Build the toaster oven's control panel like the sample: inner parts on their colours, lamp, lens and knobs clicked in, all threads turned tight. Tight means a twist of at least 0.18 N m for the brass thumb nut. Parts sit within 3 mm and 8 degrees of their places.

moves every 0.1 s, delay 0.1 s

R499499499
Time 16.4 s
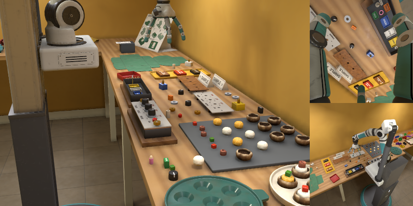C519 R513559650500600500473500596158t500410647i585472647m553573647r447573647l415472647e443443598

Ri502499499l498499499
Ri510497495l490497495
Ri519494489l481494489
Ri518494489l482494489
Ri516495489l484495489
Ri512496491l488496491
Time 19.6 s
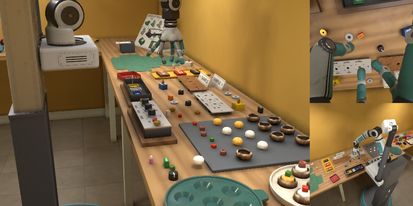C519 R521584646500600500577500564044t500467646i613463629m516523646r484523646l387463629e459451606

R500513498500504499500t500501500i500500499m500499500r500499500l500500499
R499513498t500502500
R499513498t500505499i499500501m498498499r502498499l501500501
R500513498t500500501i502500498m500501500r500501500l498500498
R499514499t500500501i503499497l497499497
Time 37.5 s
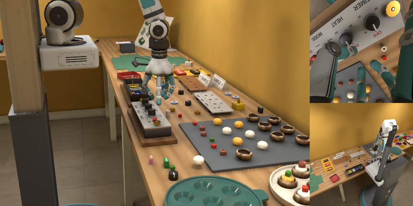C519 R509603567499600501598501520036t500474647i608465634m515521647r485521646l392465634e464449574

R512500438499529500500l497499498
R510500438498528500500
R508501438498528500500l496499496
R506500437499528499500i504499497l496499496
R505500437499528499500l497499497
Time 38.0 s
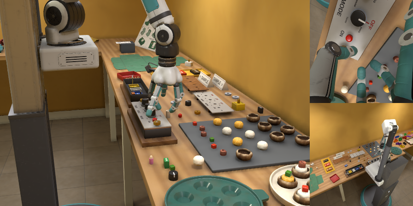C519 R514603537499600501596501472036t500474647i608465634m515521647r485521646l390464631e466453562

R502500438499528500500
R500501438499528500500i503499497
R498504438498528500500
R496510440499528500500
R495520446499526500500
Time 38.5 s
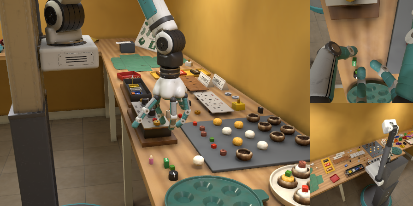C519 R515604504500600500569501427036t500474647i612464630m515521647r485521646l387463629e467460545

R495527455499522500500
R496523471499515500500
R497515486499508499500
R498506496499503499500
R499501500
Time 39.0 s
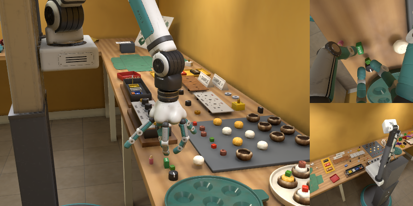C519 R513615486500600500544500410036t500474647i613464629m515521647r485521646l387463629e470472531

hold
hold
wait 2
R499499503
hold
hold
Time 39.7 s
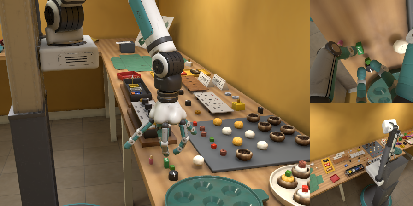C519 R513615486500600500544500410036t500474647i613464629m515521647r485521646l387463629e470472531

hold
R499499501500501500500
R500501503
R500503503500501500500
R499504502
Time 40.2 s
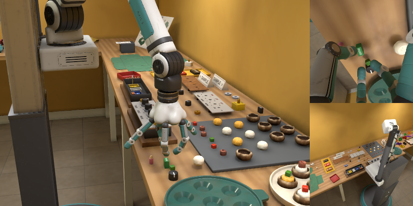C519 R514616487500600500543500410036t500474647i613464629m515521647r485521646l387463629e470472531

R499504501
R499504501
R499504500
R499504500
R499504501
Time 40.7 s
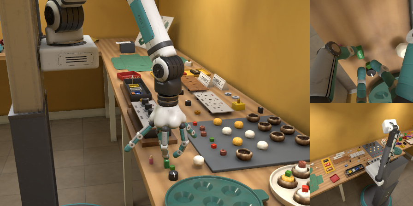C519 R514619487500600500543500410036t500474647i613464629m515521647r485521646l387463629e471474531

R499504501
R499504501
R499504501
R499504501
R499504501
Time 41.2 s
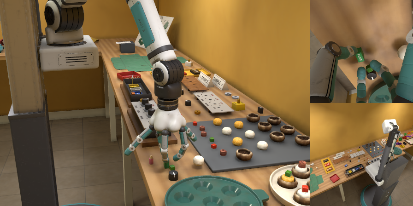C519 R513621487500600500543500410036t500474647i613464629m515521647r485521646l387463629e472476530

R499504501
R499504501
R499504501
R499504500
R500503500
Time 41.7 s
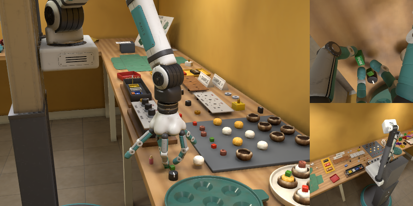C519 R513624487500600500543500410036t500474647i613464629m515521647r485521646l387463629e473478529

hold
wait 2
R498499501t500503500m498497500r502497500
Rt500507500m496494500r504494500
Rt500510500m494492500r505492500
R499499501t500502499m499498499r501498499
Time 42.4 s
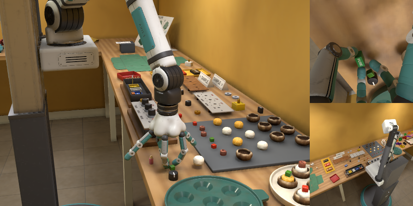C519 R513625487500600500543500410030t500477647i613464629m514519647r487519647l387463629e473478528

Rt500504498i497501502m497496498r503496498l502501502
Rt500507496i494502505m497495497r504494496l506502505
Rt500508496i494502505m496495497
Ri494502505m497496498r504493497l506502505
Ri494502505r504492496l506502505
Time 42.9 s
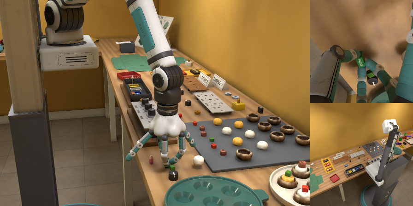C519 R513625487500600500543500410019t500482646i608465633m509512645r489516646l392465633e473478528

R499498501i494502504l506502505
R499494501t500503499i494502504m500501500r503494497l506502504
R499487501i493502504l506502504
R499476501i493502504l507502504
R499467503499498500500i494502504m499500499r502494497l507502504
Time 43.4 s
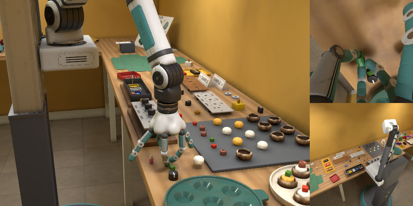C519 R513623487500600500543500410019t500482646i599468640m509512645r489516646l400468639e472477529

R498462512499492500500t500504498i495502503m499499499l506502503
R496462524500484500500t500505498i495501503l505502503
R494466540501475500500
R492473553501468500500i497501501m499499500r503493497l503501501
R491484559500465500500t500506497m498498499r504492496
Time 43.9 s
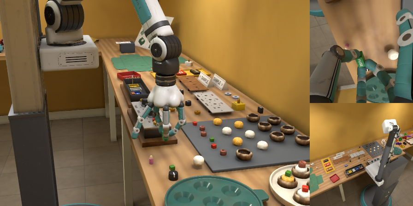C519 R512604497500600499562499422019t500482646i591470644m509512644r489516646l409470644e465462541

R491493561500464501500t500507497
R491498562500463501500
R492499562501463500500r504491496
R491499562501464500500
R491499562501464500500
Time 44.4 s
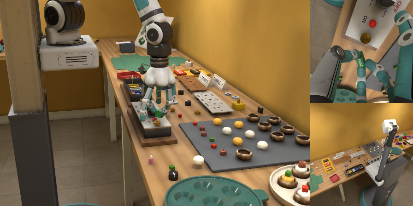C519 R507600533500600499599500485018t500483646i589471645m508512644r488516647l411471645e460450561

R491499561501464500500
R491500561501464500500
R491500561501464500500
R492499561501464500500
R492499562501464500500
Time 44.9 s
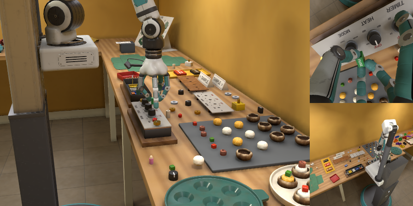C519 R502600563500600499589500545018t500483646i589471645m508512644r488516647l411471645e457446573

R492500562501464500500
R491500561501464500500
R492499561501463500500
R492499562501463500500
R492500562501464500500
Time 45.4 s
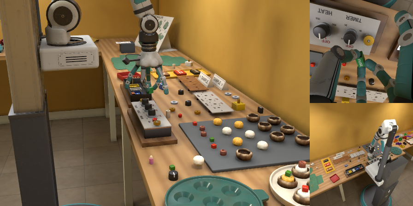C519 R498600596501600499540500592018t500483646i589471645m508512644r488516647l411471645e455445588

R492500562501464501500m498499499r505491495l500500501
R493501561501464501500
R493508557502465500500
R493517551502468500500
R496526537501476501500
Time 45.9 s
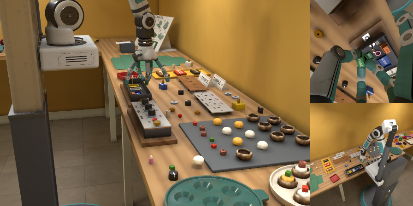C519 R493602629500600499474501596018t500483646i589471645m508512644r488516647l410471645e455448604

R498531523501485501500
R499525510501493500500
R500516502
R500507499
Rm498500500r505490495
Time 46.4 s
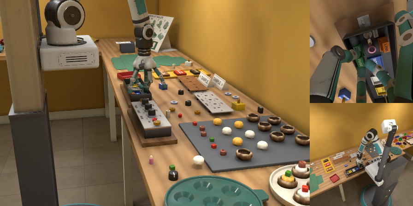C519 R491614641500600500449500586018t500483646i589471645m508512644r488516647l411471645e463457617

hold
hold
hold
hold
R500499498
hold
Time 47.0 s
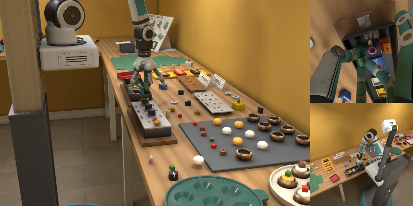C519 R491615641500600500450500586018t500483646i589471645m508512645r488516647l411471645e463457617

R500499498
hold
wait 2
R499500499500499500500
R499502498500498500500t499507496m500499499r506490494
R500503498500497500500
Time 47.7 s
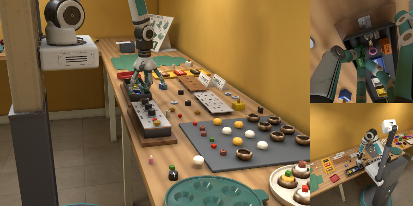C519 R492615641500600500449500586018t500483646i589471645m508512645r488516647l411471645e464457617

R500503498501497500500
R500503499
R499504499
R499505499
R499505499
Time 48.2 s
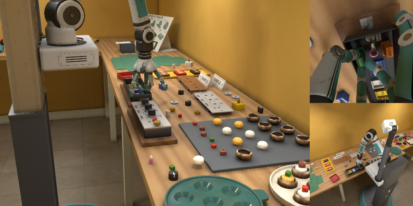C519 R492617640500600501446499584018t500483646i589471645m508512644r489516646l411471645e465459618

R499504499
R499503499
R499502499
hold
hold
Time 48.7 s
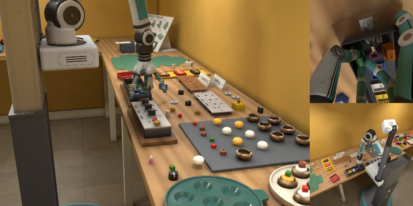C519 R492620641500600501446499584018t500482646i589471645m508512644r489516646l411471645e467461619

Rt500503498m499500500r503495497
R500499499t500501500m500500501r501500500
Rt500499500m500501500r500501500
Rm501501500r499500500
R499499499t500499500r499500500
R499498499t500498500i502499499m501502500r499501500l498499499
R499493499t500497500m502503500r498502500
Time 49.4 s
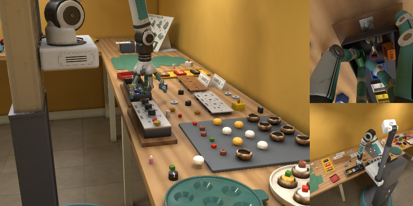C519 R492620641500600501446499584021t500481646i589471645m509513644r488517647l411471645e467461619

R499487498t500500501i523492484m502503502r501499500l477492484
R500476494t500505498i521493486m500499500r503496498l479493485
R501468488500501500500t500501500i518495488m502502502r501499500l483495487
R503468474500504500500t500502499i507498495m500500501r501498499
R504473459500506500500t500505498i499500501m498497499r503496498l501500501
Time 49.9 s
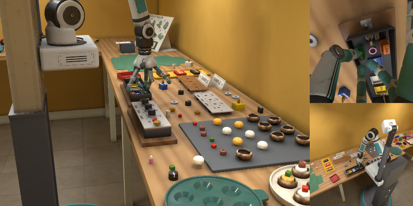C519 R492610638500600501447499585021t500482646i610464631m511515645r489516646l390464632e461454613

R506483447500507500500t500501500i500500499m499500500r500499500l499500499
R507493440500507500500t500498501m500501500r499501501
R506498437499507500500m501502501l498499498
R506499436499507500500
R506500436499508500500
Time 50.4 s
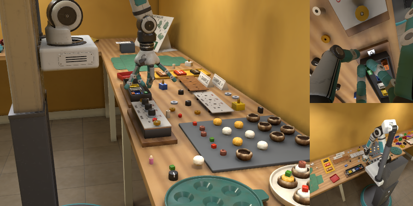C519 R495603611500600501458499591021t500482646i609465633m511515646r489515646l388464630e457447595

R505500435499508500500i504499496
R505500436499507500500
R504500436499507500500
R504500436499508500500
R504500435499508500500
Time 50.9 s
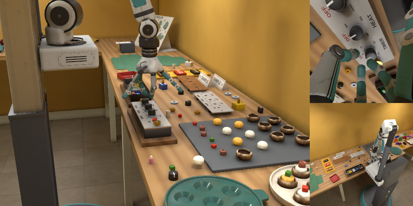C519 R499603577500600502471498596022t500481646i609465633m511516646r489516646l387463629e458446579

R503500435498507500500
R503500436498507500500
R502500436499508500500
R502500436499508500500
R501500436499507500500
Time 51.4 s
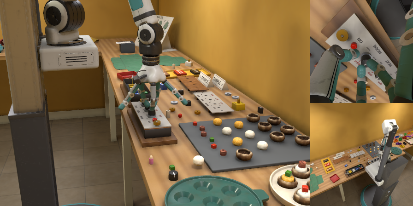C519 R501602543500600502485498599022t500481646i609465633m511516646r489516646l387463629e459449562

R501502436499507500500
R500508436498508500500
R500515437498508500500
R500524441499507500500
R499530447499507500500
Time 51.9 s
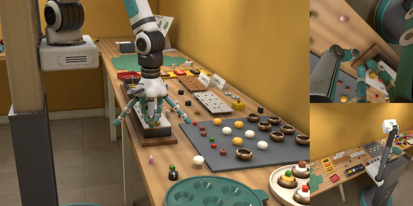C519 R501606509500600501499499600022t500481646i609465633m511516646r489516646l387463629e461457545

R499526461499505500500
R499517476499503500500
R500508489
hold
hold
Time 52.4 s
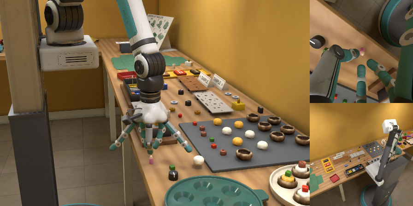C519 R501617490500600501507499600022t500481646i609465633m511516646r489516646l387463629e465468531

hold
hold
hold
R499500502
R499500503
R499499502
